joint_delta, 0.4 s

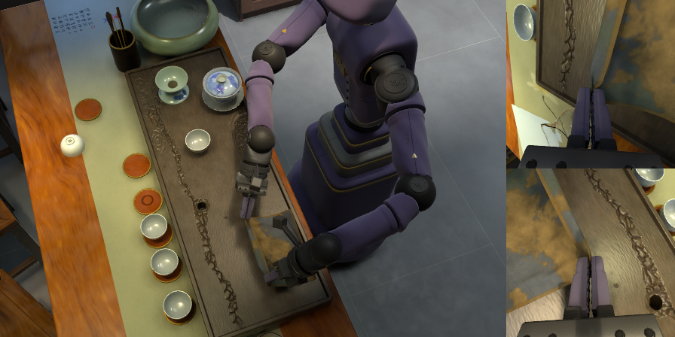R joints 86 -16 -91 54 57 -37 7, 454 244 70, 44 63 -64, 90 -36 26, 2. L joints 81 78 -78 74 103 -50 -99, 453 411 72, 57 -15 -81, -82 -8 -56, 2. Torso joints 240. Camera 629 777 1287, -17 -46 -87, -94 34 0

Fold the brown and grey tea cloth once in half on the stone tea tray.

R478435519326569561364499 L485436512413513532457498
